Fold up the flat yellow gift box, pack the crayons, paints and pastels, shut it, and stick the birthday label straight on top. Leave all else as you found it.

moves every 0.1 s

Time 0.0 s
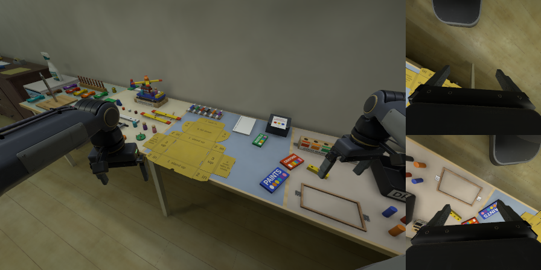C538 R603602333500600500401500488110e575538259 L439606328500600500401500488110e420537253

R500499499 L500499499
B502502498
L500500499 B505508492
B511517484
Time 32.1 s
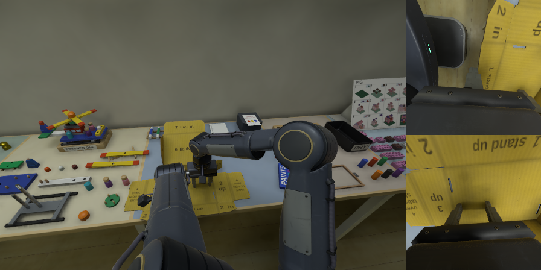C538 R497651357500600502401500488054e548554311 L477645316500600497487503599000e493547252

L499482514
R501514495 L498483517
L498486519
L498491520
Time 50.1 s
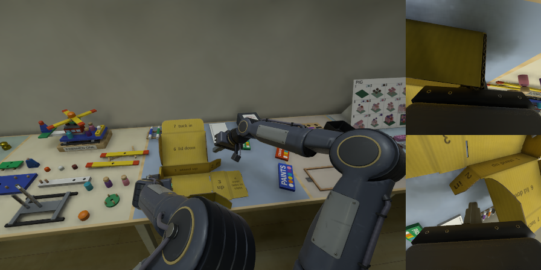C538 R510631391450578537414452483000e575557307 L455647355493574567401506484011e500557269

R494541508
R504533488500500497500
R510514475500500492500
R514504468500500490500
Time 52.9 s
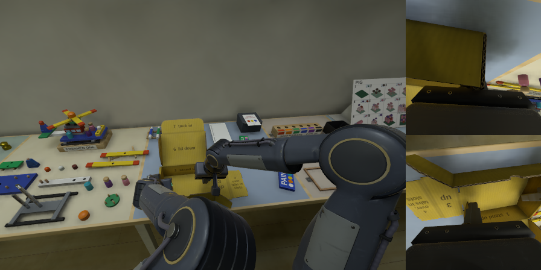C538 R501638352481594527402484485000e556541291 L455647356493574567401505484011e500557269

R530472461489500497500
R530473460488501496500
R525480454487500496500
R519490449487500496500
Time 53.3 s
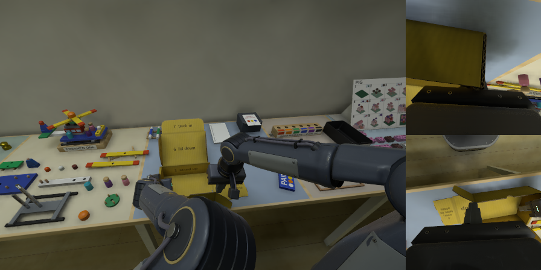C538 R513629334486598511402487488000e566538276 L455647356493574567401505484011e500557269

R515503450488500496500
R512515457490500497500
R507531477493500498500
R504541497
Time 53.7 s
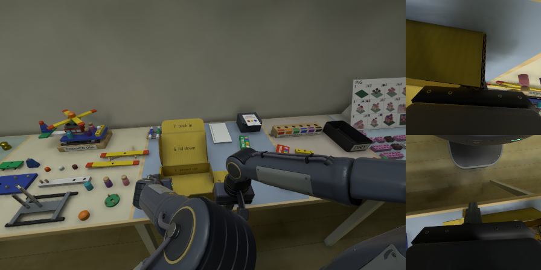C538 R517637320489599499401489489000e569537271 L455647356493574567401505484011e500557269

R504531515
R506514526
R507504531
R507503532500500499500
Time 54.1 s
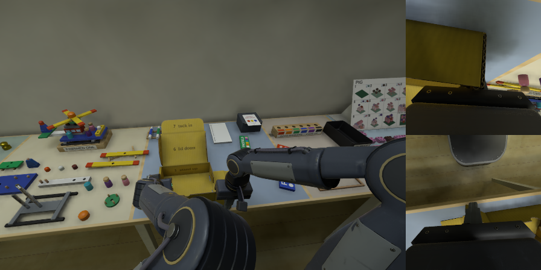C538 R520644330489599498401489489000e566539281 L455647356493574567401505484011e500557269

R503502532
R498500534501500499500
R488500532501500499500
R478501529
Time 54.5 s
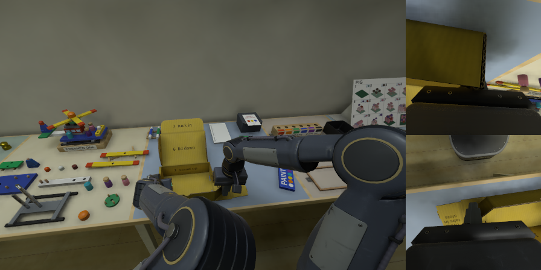C538 R518644344491600499401491489000e562542290 L454647356493574567402506483011e500557269

R469500520500500499500
R465500511
R464500498501500499500
R466500488
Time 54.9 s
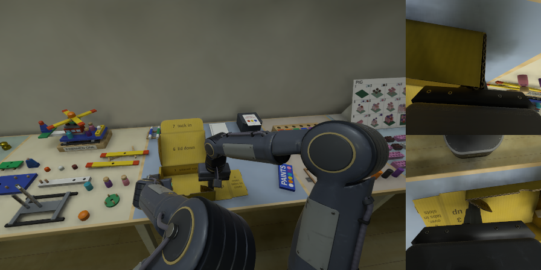C538 R506644347492600499401492489000e554544298 L454647356493574567402506483011e500557269

R474500483500500499500
R484500482
R492500486500500499500
R496500490
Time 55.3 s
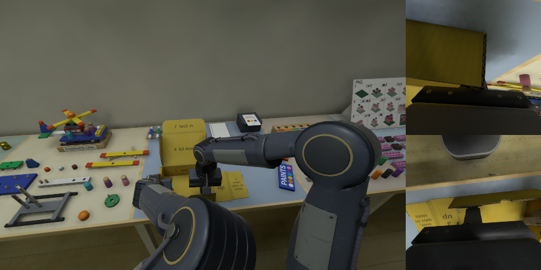C538 R498644340494600500401494489000e550543296 L455647356494574567401505486011e500557269

R497500493
R499500498499500500500
R509500512499500499500
R521500524
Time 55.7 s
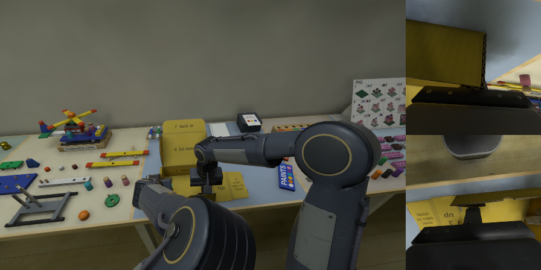C538 R499644342495600500401495489000e550543297 L455647356495574567401506486011e500557269

R530501522
R532501511500500499500
R531500499
R530499493
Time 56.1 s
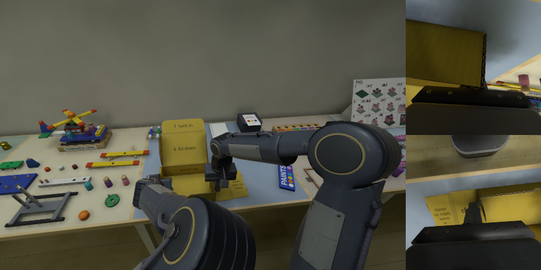C538 R514644347496600499401496489000e555544296 L455647356493574567401506484011e500557269

R537501499500500498500
R543502508500500497500
R545502513500500497500
R546502514500500497500
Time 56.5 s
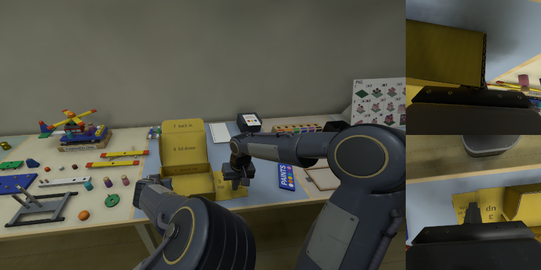C538 R532645350499600500401499489000e562543293 L455647356493574567401506484011e500557269

R546502514501500497500
R543503513501500497500
R526506508e509504504
R509509503e505504506
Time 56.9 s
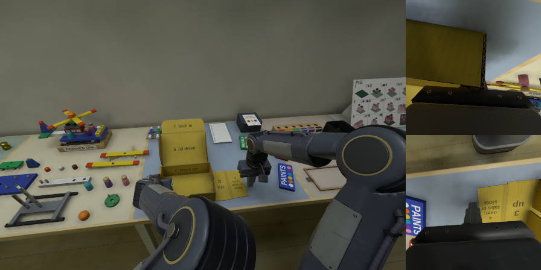C538 R546647354502600500401502489000e567544293 L455647356493574567401505484011e500557269

R500507500
hold
hold
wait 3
R498500502
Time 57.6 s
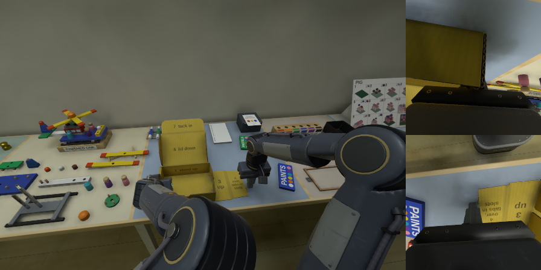C538 R546648354502600501401502489000e567545294 L455647356493574567401505484011e500557269

hold
hold
hold
R499499507499498499500
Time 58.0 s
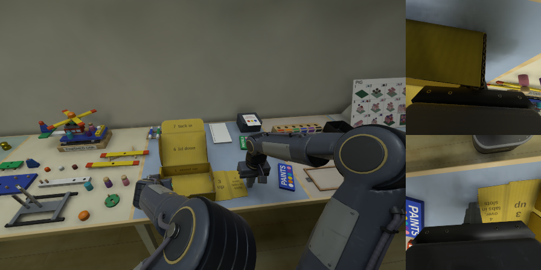C538 R546648355502600500401502489000e567545294 L455647356493574567401505484011e500557269

R499500514499497499500
R498507512
R497513504
R494510499
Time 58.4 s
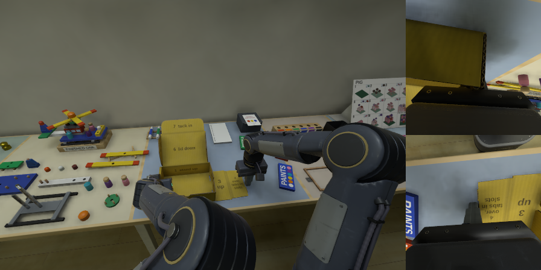C538 R545651359503600500401503487000e565547299 L455647356493574567401506484011e500557269

R492503498
R491501499
R492501499
R492497499
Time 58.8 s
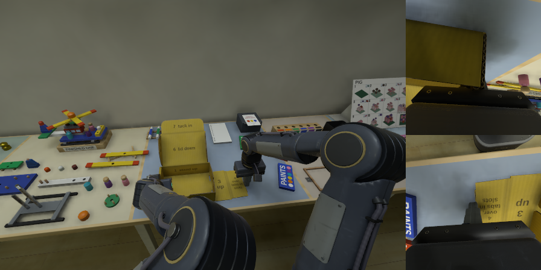C538 R544651358504600500401504487000e564547299 L454647356493574567401505484011e500557269

R492492499500499501500
R491487499
R490484499
R488482498
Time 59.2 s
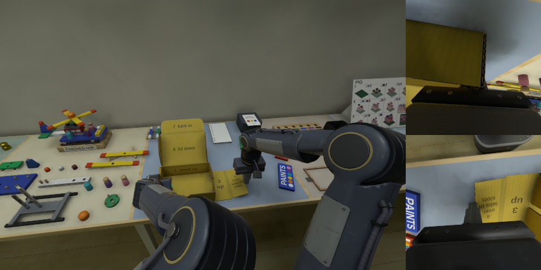C538 R543646358504600500401504487000e564546297 L454647356493574567402505484011e500557269

R487482498
R484483498
R482483497
R479485497
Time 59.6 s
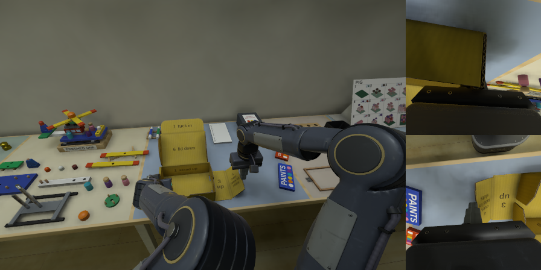C538 R538638358504600500401504487000e563544294 L454647356493574567402506483011e500557269

R479489496499499501540
R483496497499500503540
R490503498499500506540
R496506499499500508540
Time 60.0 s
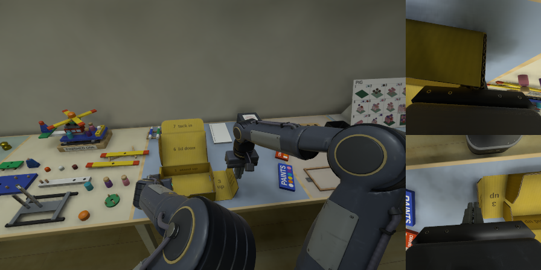C538 R533637357500600500401500487002e563544294 L455647356493574567402506483011e500557269

R498505500499499509540
R499505500499499510530
R500505500499500509500
R499504500499500506500
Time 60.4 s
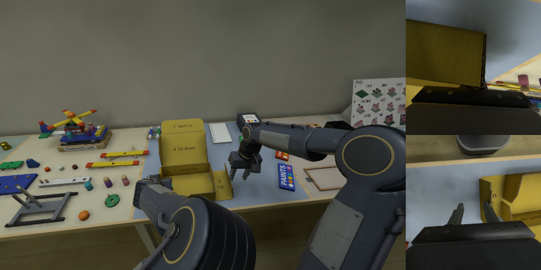C538 R533639357485599498402485486046e567545294 L455647356493574567402506483011e500557269

hold
hold
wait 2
Re505503501
Re509505502
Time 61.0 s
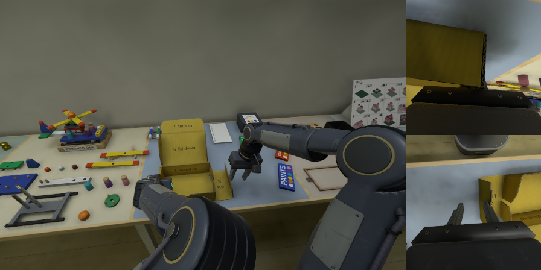C538 R533639357484599498402484486046e568545294 L455647356493574567402506483011e500557269

R500503500
R500515500500500501500e507506507
R499525500499500504500
R495514499499500507500
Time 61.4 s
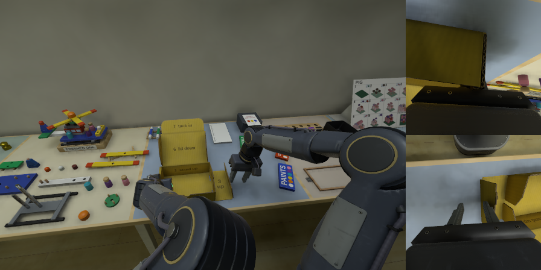C538 R533644357482598497403482486046e572548297 L455647356493574567402506483011e500557269

R490495499499500508500
R484482498502500508500
R478478498505500508500
R472478497510499507500
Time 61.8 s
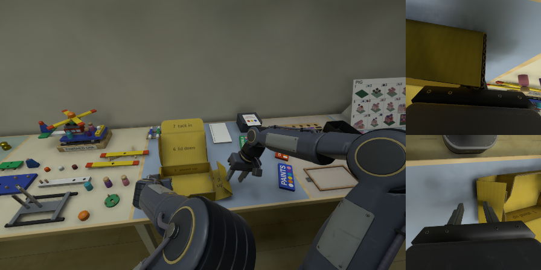C538 R528639356470596500405471486046e573547294 L454647356493574567402506484011e500557269

R468481497514499505500
R465486497517500504500
R465492497518500503500
R467498497518500502500
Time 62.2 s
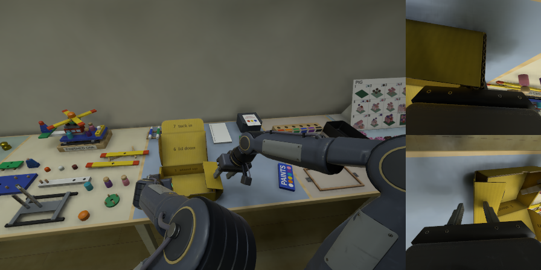C538 R514633355465591522407469478046e572542285 L455647356493574567401505484011e500557269

R471502498517501500500
R479504498516502498500
R485505498515503496500
R491507500512504494500
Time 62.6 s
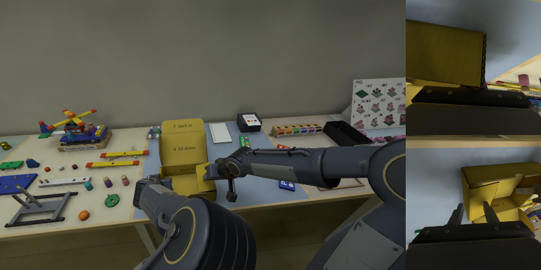C538 R505635354467584544406477474046e566539281 L455647356493574567401505484011e500557269

R494508502511505493500e471493497
R496512509511506492500e462495502
R496515516511507492500e450498507
R496517520509508491500e447502511
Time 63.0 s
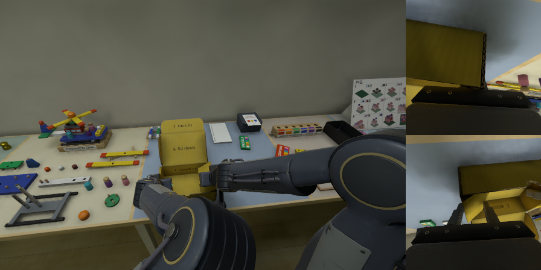C538 R503639357480578559403491479046e550537282 L455647356493573567402506483011e500557269

R497516520508508492490e454506514
R501513515505506494463
R506507509
R510503506
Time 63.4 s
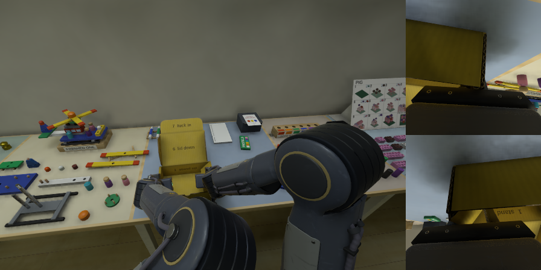C538 R503645362491575565401500486039e537539286 L455647356492573568402505482011e500557269

R511500505
R506499503
hold
hold
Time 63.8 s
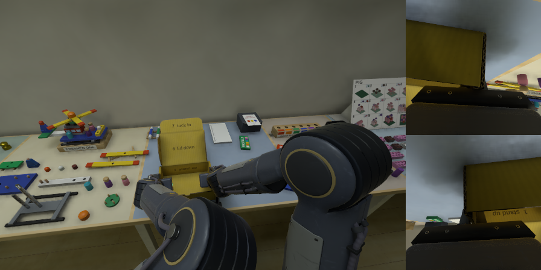C538 R506645363491575565401500486010e539539286 L454647356491573568402505482011e500557269

R500504502
R500508502
R499511502
R499512502
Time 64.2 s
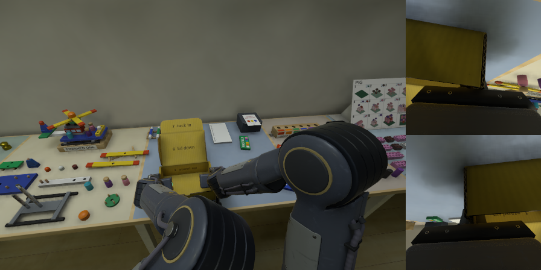C538 R506646363490575566401500486010e539539288 L454647356492573567402506481011e499557269

R499513501
R499513502
hold
hold
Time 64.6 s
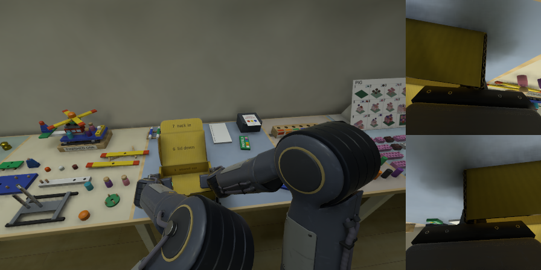C538 R506647363491576564401499486010e538539288 L454647357492573567402507481011e499557270

hold
hold
hold
hold
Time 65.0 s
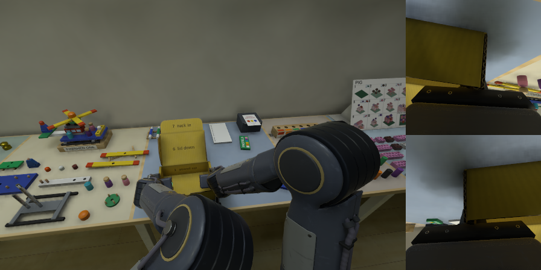C538 R506647363491576564401500486010e538539288 L454647357492573567402507481011e499557270

hold
Le526527501
Le520520502
Le517517503
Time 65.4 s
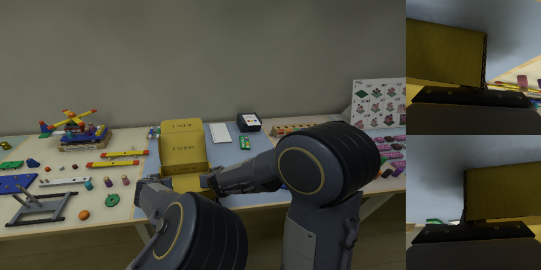C538 R506647363491576564401500486010e538539288 L454647357492573567402507481011e496554270

R499507502502500500524 L504514495501508506523
R499504502 L502509498501506505500e519517501
R499500502 L501504500501504504500e517514499
R499496502 L501499500e516510497
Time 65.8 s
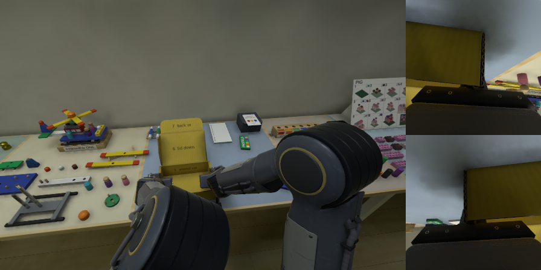C538 R506647363491576564401500486011e538539287 L454646356490575566401502483010e492550268

R499489501502499501500 L501493500e512505494
R500483500499497503500 L501486499504501500500e503497490
R500479498497496505500 L502480497e489487485
R500477497496496505500 L502478495e476479483
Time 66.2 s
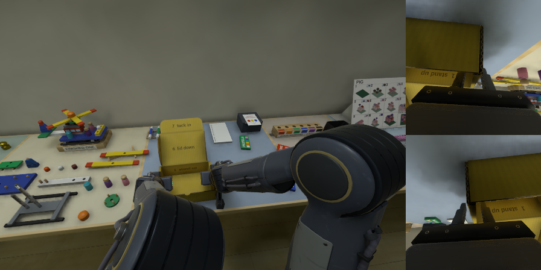C538 R506642362486577562402496483034e543537283 L455642355491573568401501485034e489547264

R501477496495497504500 L501477495e471479483
R502479495494497504500 L500477497e482487482
R503478495493496504500 L499478498502499500500e495494482
R505474494491496504500 L494483497505496502500e481489487
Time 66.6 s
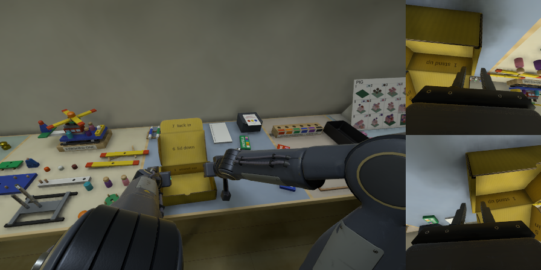C538 R508632360478581554403488479034e560537280 L455633353491572569401501485034e481541256

R506469494489496505500 L489489495508493503500e439477496
R516474501491499504500 L486487495512492503500e422478500
R534487515495504500500 L485482496515491503500e443488498
R547497524498508498500 L483478494514491504500e471495492
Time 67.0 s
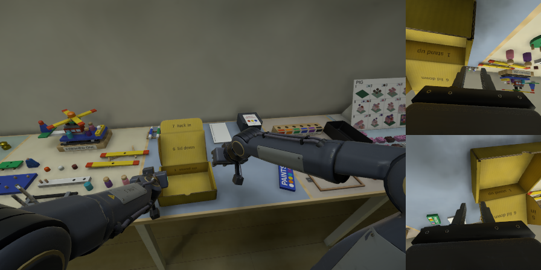C538 R516622362475586544404482480034e569538276 L450627352480560577403500474034e458534254

R553500528499510497500 L479476489512492504500e474496486
R549499526499510497500 L477476483505496503500e462496477
R547499525499510497500 L478479480496501501500e442499469
R544498523500509497500 L482483480490505500500
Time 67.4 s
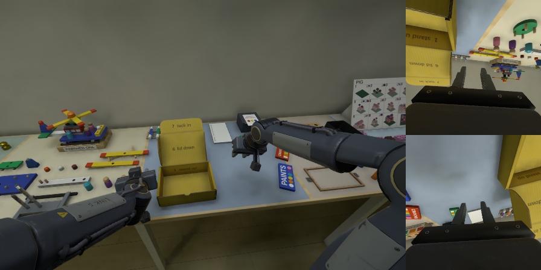C538 R537622374484588545401485495034e570540279 L441617346473553580405498469034e439533244

R541499522500508497500 L486489481488507499500
R541499522500508497500 L487491481487507499500e406533490
R543498523500509497500 L486489481486508500500e420540493
R548498525499510497500 L484486478486508500500e435542491
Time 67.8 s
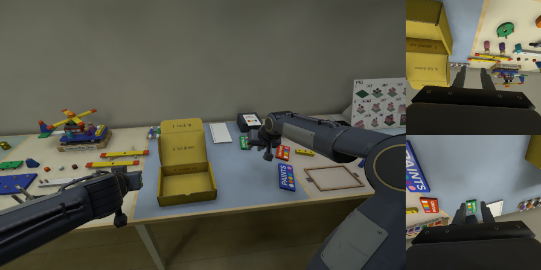C538 R555621384493588546401489507034e571542284 L435613338482568571402495480034e402545237

R551498526499510497500 L483485476485509499500e450540491
R551498526499510497500 L483484477485509499500e465533493
R553498527500510497500 L484483476485509499500e475526495
R553498527500510497504 L484483476484509499500e483520497
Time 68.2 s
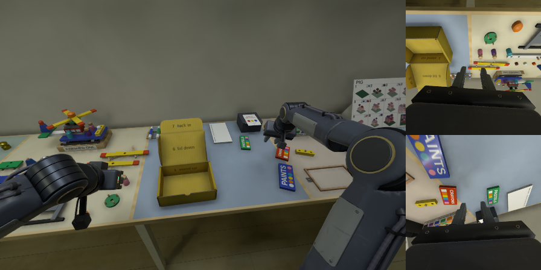C538 R577620396504589545403493522034e573547294 L428606328492582556400494495034e384561234

R551499526500510497500 L483484476484508500500e489513498
R550500526499511496540 L483483476485508500500e493509499
R541511521499511496540 L483482476485508499500e496505500
R528525514500510497534 L482482475484508499500e498502501
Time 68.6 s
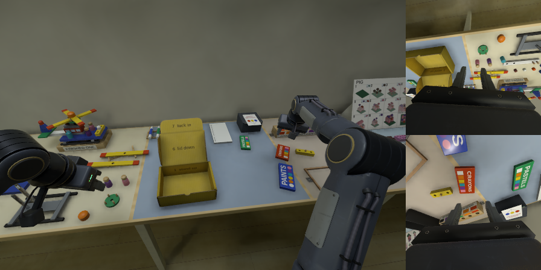C538 R597622407515590542407498537064e574556306 L421599318500593537401496509034e379566233

R514522506500507498500 L482483476485508500500
R506510502 L482482476485508500500
L487487482489505500500e508490498
hold
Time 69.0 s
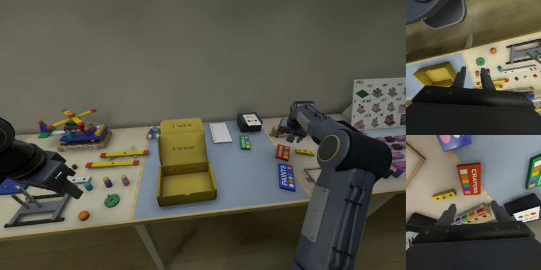C538 R601628409519590540409500542084e574559310 L415593308505598517402501521034e380565233

L499498498499500501500
hold
hold
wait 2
R501499498 L499500499
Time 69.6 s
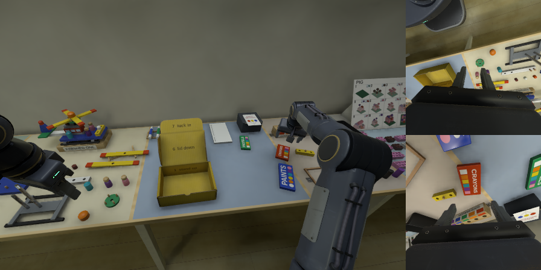C538 R601628409519589540409500542084e574559310 L414593308504599516402501521034e381564233

hold
hold
hold
R501519498501500499497
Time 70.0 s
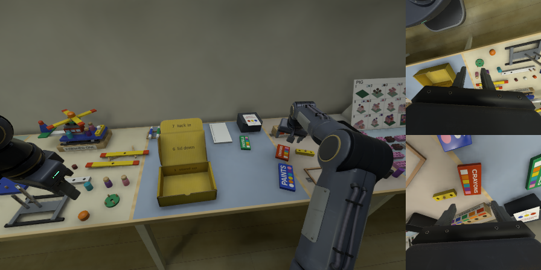C538 R601628408519589540409500542084e574559309 L414593308504599516402501521034e381564233

R503538498501500499496
R503546498 L500499499
R502539499
R500528498500500500497
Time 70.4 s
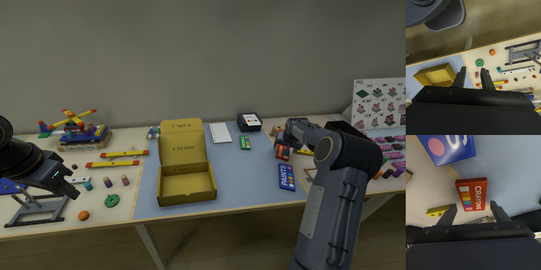C538 R602647408520589541409501542077e575563313 L414593308504599516402501521034e381564233

R500515499
R500506499
hold
hold
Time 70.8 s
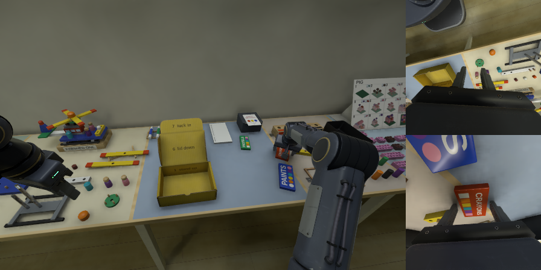C538 R602650408520589541409501542077e575565314 L414593308504599516402501521034e381564233

R500498499501500500497
R500498499501500500496
R500499499500500500497
hold
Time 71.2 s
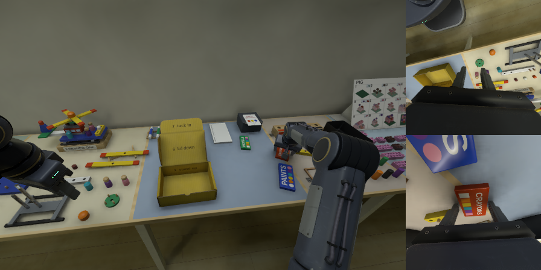C538 R602649408520589541409501542071e575564314 L414593308504599516402501521034e381564233

R500499500500500500497
hold
R500499499500500500497
hold
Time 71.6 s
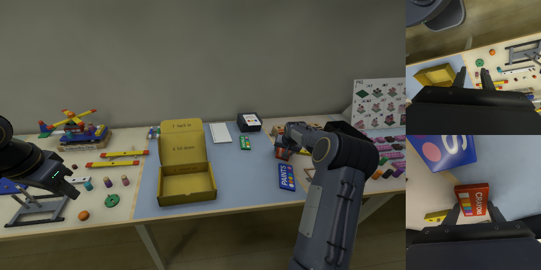C538 R602649408520589541409501542065e575564314 L414593308504599516402501521034e381564233

R500499499500500500497
hold
R501499499500500500497
hold
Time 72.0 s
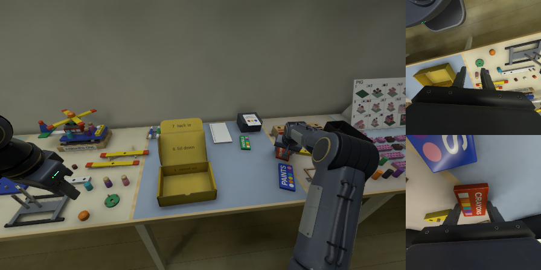C538 R602649408520589541409501542060e575564314 L414593308504599516402501521034e381564233

hold
hold
R500477500500498500500
R499454500500495500500
R498442499501494500500
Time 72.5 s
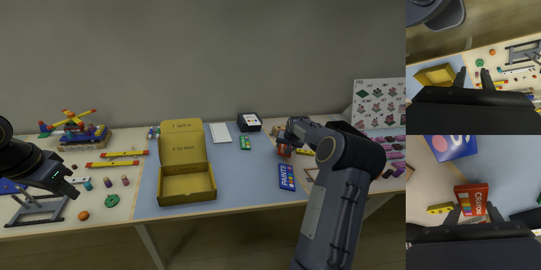C538 R602640408519589542408501539060e575562311 L414593308504599516402501521034e381564233

R494444496500493500500
R482453489500489500500
R469466481500485501500
R460482474500483501500
